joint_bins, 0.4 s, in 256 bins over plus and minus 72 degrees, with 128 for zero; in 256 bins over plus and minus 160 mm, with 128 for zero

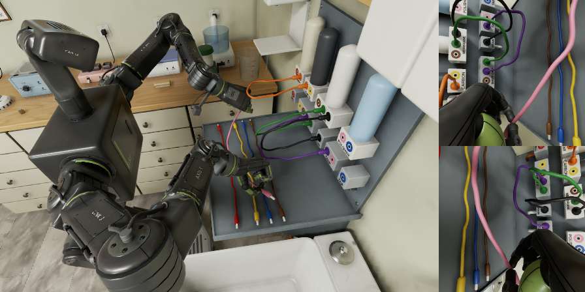R joints 123 44 -123 130 48 -65 46, 479 -179 96, 39 -46 -80, 76 65 -1, 0, tips 18 35 107, 20 51 108, 7 45 62, -10 43 55, -22 42 50. L joints 118 40 -110 124 57 -74 38, 490 156 130, 35 50 -79, -78 63 5, 0, tips 18 -35 107, 19 -51 108, 7 -45 62, -10 -43 55, -22 -42 51. Torso joints 405. Base. Camera 363 -545 676, 2 70 -72, 99 -12 -9

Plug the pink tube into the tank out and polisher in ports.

138 140 125 131 139 154 96 1 128 127 128 128 129 128 128 128 128 127 128 128 128 128 128 139 133 138 127 149 141 98 0 128 129 129 128 127 129 128 128 129 128 128 129 128 128 128 128 128 128 128
